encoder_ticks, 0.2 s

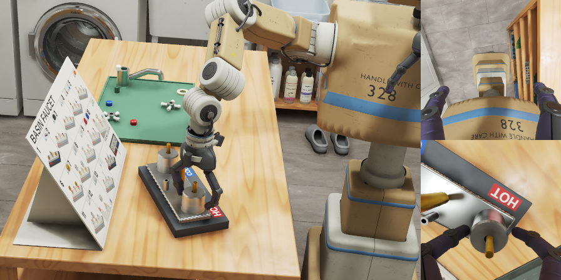R joints -52 142 22 76 -53 36 65, 442 -481 925, 0 0 -100, 52 85 0, 62, tips 0 -39 139, 0 39 140. L joints 165 -12 -119 81 -41 77 -70, 284 -8 1186, 0 0 -100, 0 -100 0, 126, tips 0 75 146, 0 -74 147. Torso joints 467. Base. Camera 1752 -336 1810, -87 -8 -48, -13 99 8
1456,3662,2300,2915,1441,2463,2784,62,0,-39,139,0,39,140,3929,1907,689,2969,1578,2926,1257,126,0,75,146,0,-74,147,467,0,0,2048

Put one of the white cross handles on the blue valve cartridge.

1503,3672,2285,2916,1411,2495,2767,61,0,-39,139,0,39,140,3929,1908,690,2970,1578,2926,1257,126,0,75,146,0,-74,147,467,0,0,2048
